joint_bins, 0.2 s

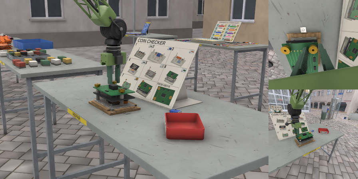R joints -10 43 91 0 46 88, 909 155 933, 0 0 -100, 98 21 0, 32. Torso joints 603. Base. Camera 264 -1069 1245, 51 83 -24, 85 -52 0

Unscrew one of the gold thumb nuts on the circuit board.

128 128 129 126 126 190 79 128 128 128 128
